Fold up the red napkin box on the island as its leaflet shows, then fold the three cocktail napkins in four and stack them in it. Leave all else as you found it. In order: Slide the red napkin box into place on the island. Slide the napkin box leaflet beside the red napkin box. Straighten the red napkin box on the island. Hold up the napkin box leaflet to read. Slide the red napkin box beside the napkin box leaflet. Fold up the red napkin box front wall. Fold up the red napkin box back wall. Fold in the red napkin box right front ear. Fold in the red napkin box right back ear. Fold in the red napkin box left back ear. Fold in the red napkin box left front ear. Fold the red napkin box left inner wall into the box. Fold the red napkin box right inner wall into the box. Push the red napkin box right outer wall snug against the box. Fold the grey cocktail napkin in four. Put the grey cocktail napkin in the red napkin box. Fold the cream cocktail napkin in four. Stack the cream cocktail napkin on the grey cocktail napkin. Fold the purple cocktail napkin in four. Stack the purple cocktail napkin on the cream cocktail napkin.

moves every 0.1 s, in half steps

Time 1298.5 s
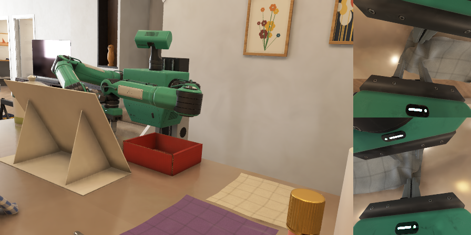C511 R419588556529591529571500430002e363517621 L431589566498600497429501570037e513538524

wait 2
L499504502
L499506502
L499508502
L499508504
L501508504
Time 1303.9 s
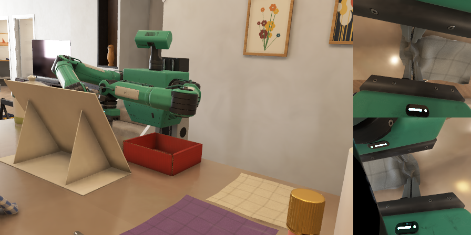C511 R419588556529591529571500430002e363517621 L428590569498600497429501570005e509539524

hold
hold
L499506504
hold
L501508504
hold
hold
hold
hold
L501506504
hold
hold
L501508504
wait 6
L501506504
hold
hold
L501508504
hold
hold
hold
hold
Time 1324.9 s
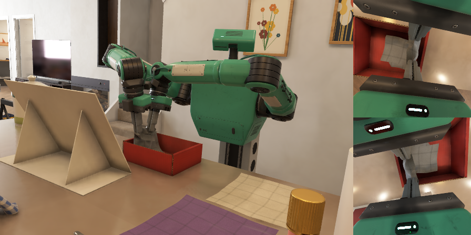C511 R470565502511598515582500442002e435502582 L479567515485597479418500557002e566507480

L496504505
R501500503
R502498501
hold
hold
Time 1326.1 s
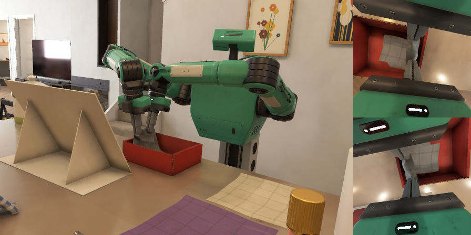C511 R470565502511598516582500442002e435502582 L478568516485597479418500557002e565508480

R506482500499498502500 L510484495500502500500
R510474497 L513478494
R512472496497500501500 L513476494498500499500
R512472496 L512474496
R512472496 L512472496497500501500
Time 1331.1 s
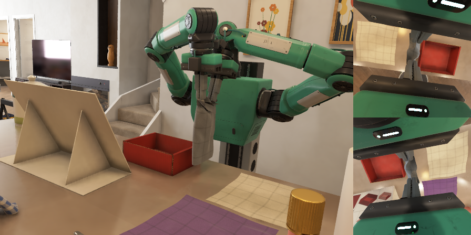C511 R520528471507599510582500442002e484489551 L529532482482595474419500558002e624501469

L501498504
hold
hold
R499498504 L499498504
R496498505 L498498506
hold
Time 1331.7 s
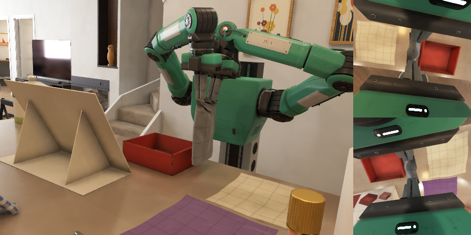C511 R519528471507599510582500442002e483489552 L529532483481595474419500558002e624501469

hold
hold
hold
hold
R493498508 L493500508500498500500
R485500512 L486502514
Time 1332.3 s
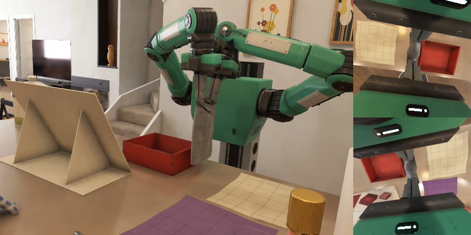C511 R519528471507599510582500442002e483489552 L528532483481595474418500558002e623501469

R479502516 L479504516
R479504518 L479504518
R479506518501500498500 L476506519
R476506519 L476506519
R474506520 L474508518
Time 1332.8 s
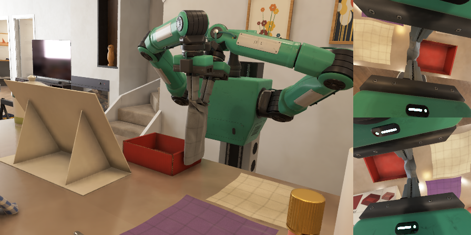C511 R513530475508599510582500442002e475489555 L523534487482595474418500557002e617500469

R471508522 L473508522
R471510522502500501500 L471510522e467494503
R470510523 L470510523501500498500e467494503
R470512523 L470512523e465498502
R470514523501498498500 L469514523e463502502
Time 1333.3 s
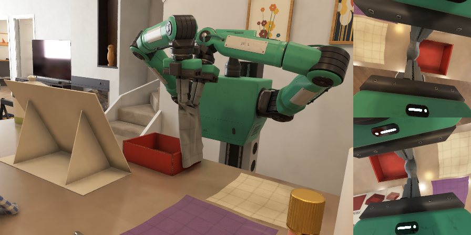C511 R506533480507599511582500442002e467489560 L515537492483595474418500557002e608499470

R469516523 L469516523502500501500e463502502
R467516522 L469516523
R469518523 L468518525
R470518523 L469518523500500500500
R470520523503500499500 L470520523
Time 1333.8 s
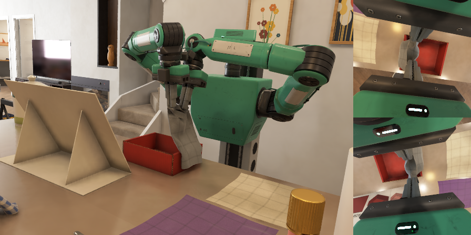C511 R497538485508599511582500443002e458490565 L506542497483595475418500557002e599499471

R471520522 L470520523501500498500
R469520521 L470520523
R469520521 L469520523
R471520522 L471518522
R474520520e479506516 L474518520502500501500
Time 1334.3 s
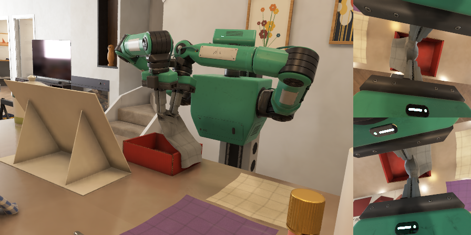C511 R489544490509599513582500443002e450492570 L498547503484596475418501557002e588500473

R474520520 L474518520
R474518518503500499500 L474518520
R476518519 L474516520e469504510
R477516517 L476516519e471502511
R479514518 L479514518501500498500
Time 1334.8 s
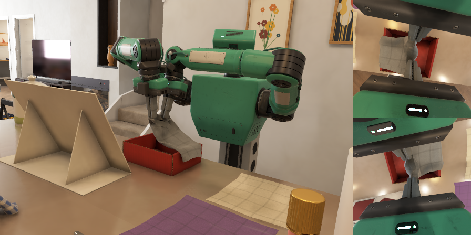C511 R482550495510599514582500443002e445494575 L491553508484596476418500557002e580501475

R479514516 L479514516
R482514515 L482514515
R485512514 L482512515
R485510512 L485510514502500501500
R488508510 L488508510
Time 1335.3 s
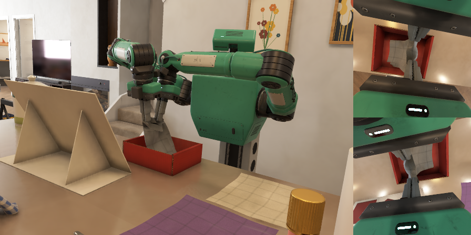C511 R477553498510599514582500443002e441496578 L485556511485596477418500557002e574503477

R494504506 L494504506
hold
hold
hold
hold
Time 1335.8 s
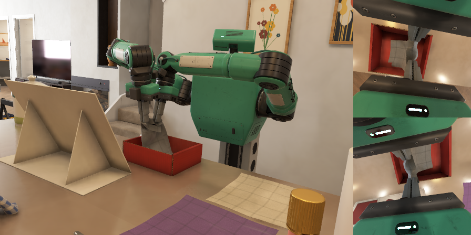C511 R476554499510599514582500443002e440496579 L484557512484596478418500557002e573504478

hold
R504498501 L504498499
R504498499
hold
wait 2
R501504504501502498500 L501502504
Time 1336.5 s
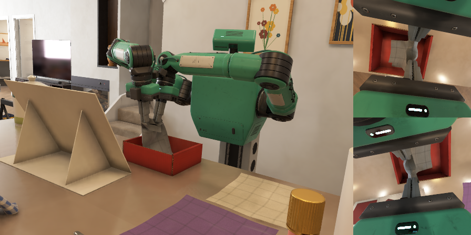C511 R476554498510599514582500443002e440496579 L485557512484596478418500557002e573504477

R497510508503502499500 L499506508
R495512509 L497510508500502500500
R495512507 L497510508
R495512507 L497512508
R497512508 L497512508
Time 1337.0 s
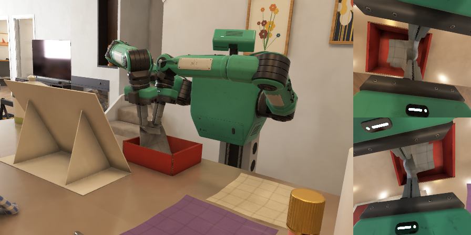C511 R475558500510598515582500442002e438498580 L483560513484596478418500558002e571505478

R497514508501500498500 L495514507
R495516507 L495516507501500498500
R495518507 L498516506
R500518506502500501500 L500516506502500501500
R502518505 L504518506502500501500
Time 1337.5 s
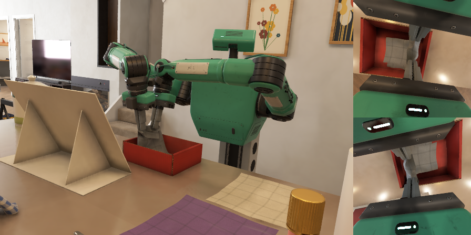C511 R473562502511598516581500442002e436500580 L482564515485596478418500558002e569507478

R505520504503500499500 L507518505503500499500
R508520503 L509518503e501508496
R512518502 L513516500
R515516499 L516512497501498498500
R518514496 L519512494
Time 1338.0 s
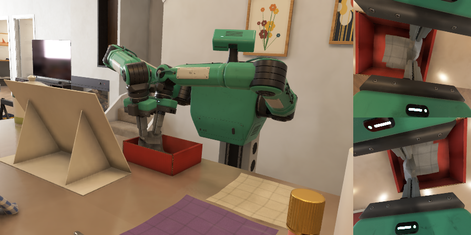C511 R475568502512598517581500442002e436503579 L484569515486597480418500558002e570509477

R519512494501500498500 L522512493
R520512492e511504481 L522510493
R520510492 L520508492
R520508492 L520508490
R520510492 L520508490
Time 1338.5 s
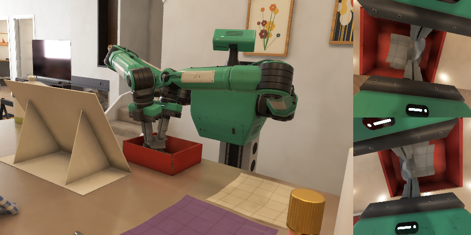C511 R480571500513598517581500442002e438503575 L489572512486597480418501557002e574511474

R518512492 L520510492
R518512492 L518512492
R517514493 L516512491
R515514493 L515512493
R513516494 L515512495
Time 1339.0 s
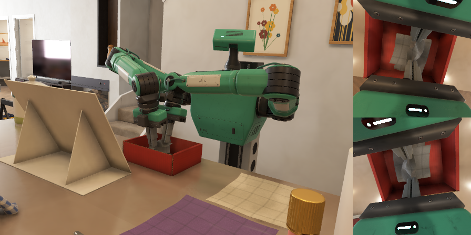C511 R484575497513598517581500442002e440505572 L494576510487597480418501557002e579513471

R513514494 L515514495
R512514496 L513514494
R512514496 L512514496
R510516497 L510514497
R510514497 L508514496
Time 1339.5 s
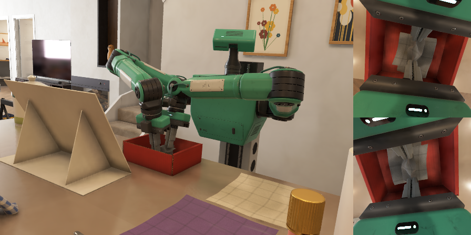C511 R487580495513598517581500442002e442507569 L497580508487597480418501557002e581515470

R508514496 L508512496
R507512498 L510512497e510504495
R507512498 L510512497e508504496
R506512500 L507510498e506508496
R504510499 L504510499e504508495
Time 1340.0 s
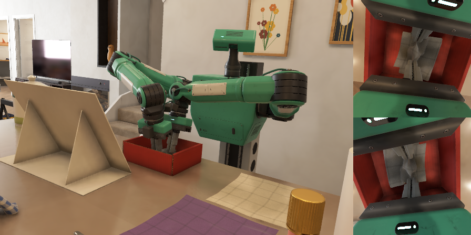C511 R489584494513598517581500442002e443510567 L499584507487597480418501557002e583517469

hold
R502500501
hold
hold
R502502501499498502500 L502504501501502503500
R502506501 L502508501
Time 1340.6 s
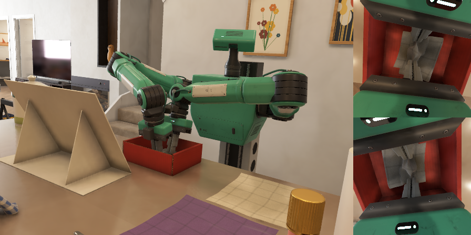C511 R489585494512598517582500442002e443510566 L499585507486597480418500558002e583517468

R502510501 L504510501
R499510502499500502500 L504510501
R499508502 L502508501
R501506503 L501506503
L501504503
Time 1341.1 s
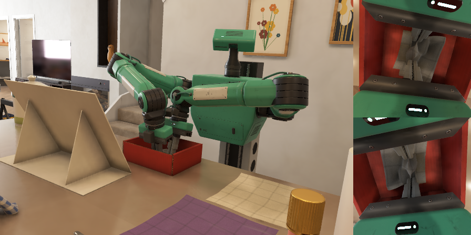C511 R489587494511598517582501443002e443511566 L499587506485597480419499558002e584519468

hold
hold
hold
R502500501
hold
R501502503
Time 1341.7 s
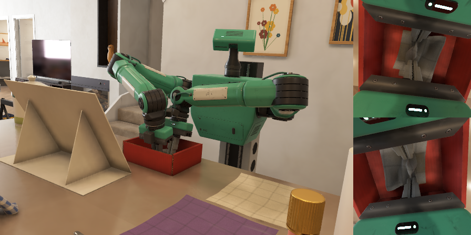C511 R489588494511598517582501443002e443511566 L499587507485597480419499558002e584519468

hold
R501502503
hold
R501502503
hold
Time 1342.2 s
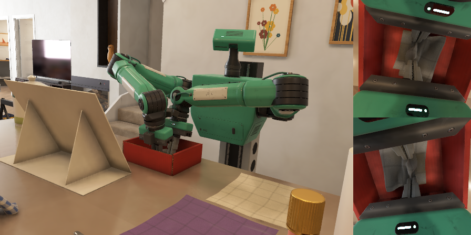C511 R489589494511598517582501443002e443511566 L499587507485597480419499558002e584519468

hold
R502500501500500500510 L502500501501500498510
R504500499500500500507 L504500499501500498507
R507500498500500500510 L505500498
R507498498 L507500498500500500504
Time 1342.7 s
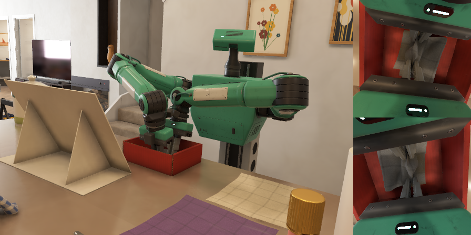C511 R490589494511598517582501443011e443512565 L500588506486597481419500558009e584519468

R508498496500500500509 L507500498500500500511
R508498496 L508500496
R507498498500500500506 L508498496499500502506
R507500498 L507500498
R507500498500500500506 L505500498500500500505
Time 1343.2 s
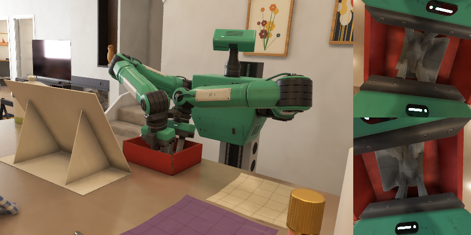C511 R492589493511598517582501443025e445512564 L501588505485597481419499558026e586519467

R507500498 L505502498
L505502498
hold
hold
hold
R502496501 L499496502
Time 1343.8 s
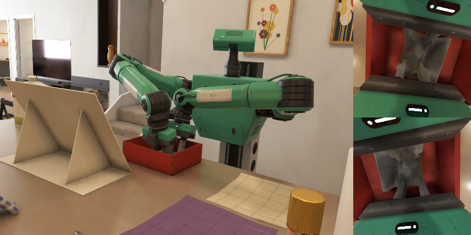C511 R492589492511598517582501443031e445512563 L502589504486597481419499558031e587520466

R503490499498500499500 L500492500498498499500
R503482499 L502482501
R499472502 L501472503
R499460502 L502462505501500498500
R498450499497500501500 L504454506503500497500
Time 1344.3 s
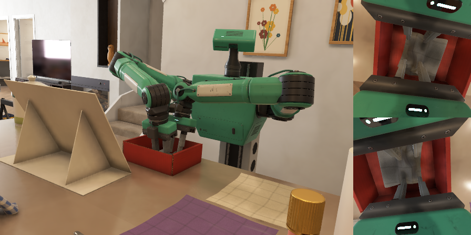C511 R492582492512598516582500443031e445509564 L502582504487597481418500557031e587517467

R497444497494500504500 L504444508506500496500
R496438494492500506500 L506438508509500493500
R496438494492500506500 L509438512512500491500e506474506
R494438492489500507500 L508440513512500491500
R494444492491500507500 L508446513512500491500
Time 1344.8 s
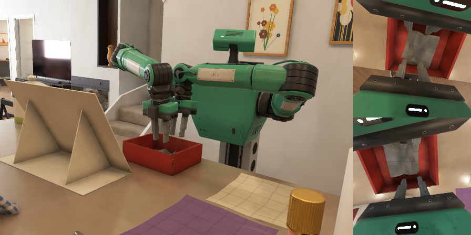C511 R491566489506599508582499443031e447501568 L504566507493599490418500557031e589510469

R494454494492500506500 L509454512512500491500
R496470494494500504500 L506470508508500494500
R497480497494500504500 L504480508506500496500
hold
hold
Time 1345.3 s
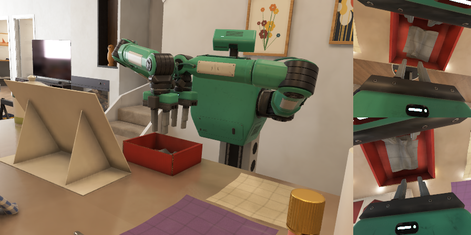C511 R490560488503600504582500443031e448497569 L505560508497600496418500557031e589509469

hold
hold
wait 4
R499496496500486500500 L499502502500500500493
R500496489500470500500 L499506502
R501498485498466499500 L497510501503500499500
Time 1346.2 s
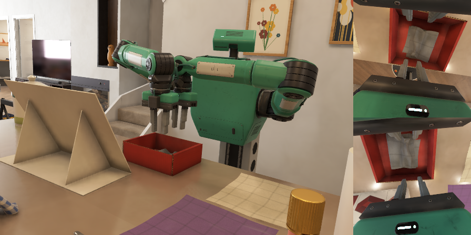C511 R490560486503600504589500455031e448498568 L504561508497600496418500557024e589509469

R501498485498464499500 L497514503
R500496483500464500500 L497516503
R502496482499466502500 L499518504501500498500
R503498480497466501500 L499520504503500499500
R503498480498466499500 L497522503
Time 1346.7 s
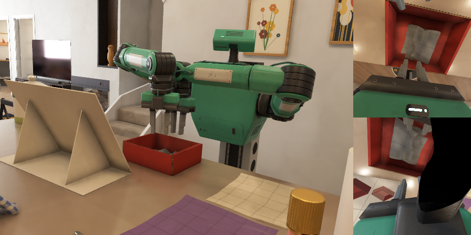C511 R490560481501600504599499485031e450501564 L504567509499600498418500557024e587512469

R504496478498466499500e516512478 L495524502503500499500
R506496477498464499500e521508478 L495526502
R506498477498464499500 L497526503
R509498476498466499500 L499526504501500498500
R511498476497466501500 L497528503
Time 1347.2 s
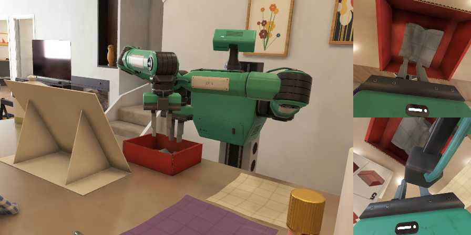C511 R491559474501600503598498518031e455504559 L502574509500600499418501557024e585516468

R510500478497466501500 L497528503
R512500479498466499500 L497526503e497512497
R512498479498466499500 L499526502e499510497
R514500479497464501500 L499526502
R515500482497464501500 L499524502
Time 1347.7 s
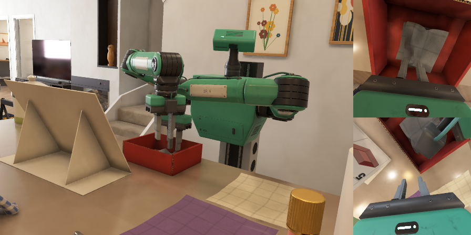C511 R494560467500600502587499549031e460507554 L502582509500600500418500557024e584519468

R514500484500466500500 L499520502
R514500486500466500500 L501520503
R515500488498466499500 L501518503
R512500490498466499500 L499514502
R512500491498466499500 L499510502
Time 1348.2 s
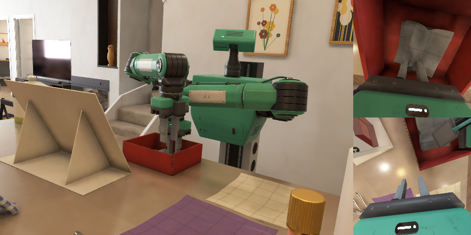C511 R498560463500600501567499574031e464509550 L501587509500600499418501557024e583522467

R511502493497468501500 L499508502
R507500498497480501500
R502498501498492499500
hold
R499498504500500500500
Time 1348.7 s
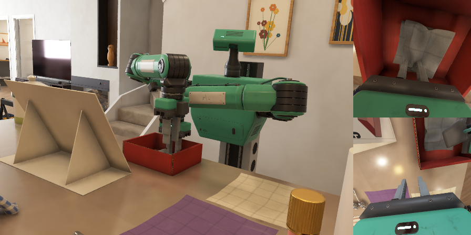C511 R499561462500600500557500582031e465510549 L501588509500600499418500557024e583523467

hold
L501500503
L501502503
L501504503
L499504502
L499504502
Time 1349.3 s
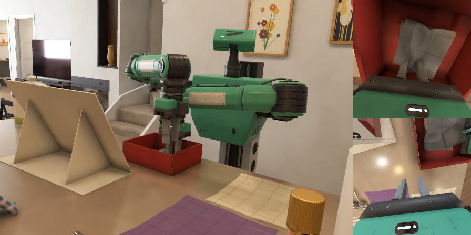C511 R499560462500600500557500582031e465510549 L501589509500600499418500557024e583524467

hold
L501502503
L501504503
R501498503 L501504503
L501504503
hold
L501504503502500501504
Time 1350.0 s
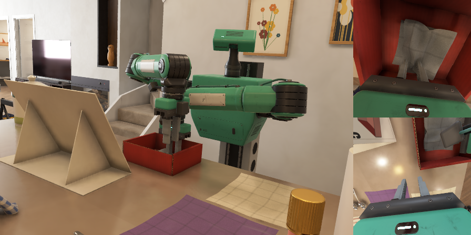C511 R499560462500600500557500582031e465510549 L501589509500600499418500557024e583524467

L502504501
L504504499500500500505
L504504499
L504502499498500499504
L505502498
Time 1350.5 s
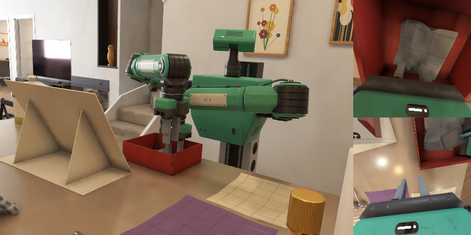C511 R499560462500600500557500582031e465510549 L502589508499600500418500557036e584524466

L505504498500500500504
L507504498
hold
hold
L502502501
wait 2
L501496503
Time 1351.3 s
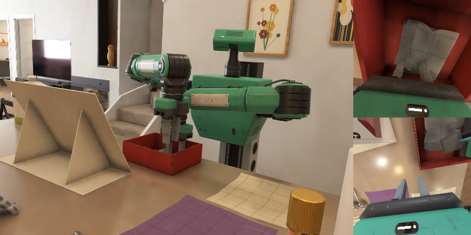C511 R499560462500600500557500582031e465510549 L503589508499600500418499557040e585524466

L501492503499500496500
L499484502
L499474502
L501462503
L501450503
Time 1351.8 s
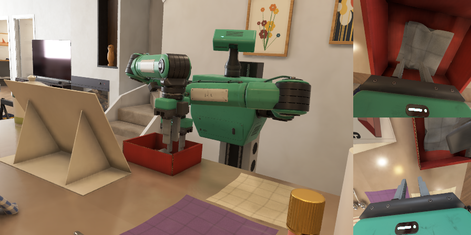C511 R499560462500600500557500582031e465510549 L503583508501600500418501557040e585522467

L499440502
L499434504
L499432504e504466508
L501438503e501468509
L501448503e502476507
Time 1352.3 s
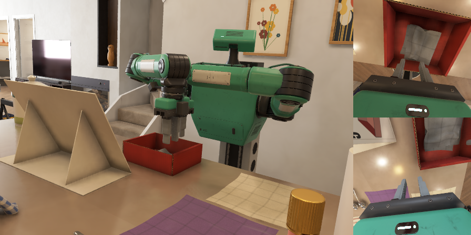C511 R499560462500600500557500582031e465510549 L503566508501600500418501557040e586513469

L501460503e501486504
L499476502e499492504
hold
hold
hold
B500501500
